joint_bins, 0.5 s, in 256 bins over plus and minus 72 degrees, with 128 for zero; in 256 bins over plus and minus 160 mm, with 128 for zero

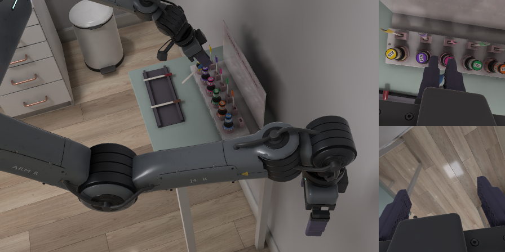R joints 41 -4 -5 62 2 -103 5, 640 -178 356, 0 0 -100, 0 -100 0, 94. L joints -18 33 -2 97 -21 -50 57, 399 424 155, 42 16 -90, 34 -94 -2, 12. Torso joints 786. Base. Camera 492 -605 1162, -10 60 -79, 100 7 -7

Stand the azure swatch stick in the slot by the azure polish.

128 128 128 128 128 128 128 255 140 126 85 130 209 141 93 24 128 128 128 128
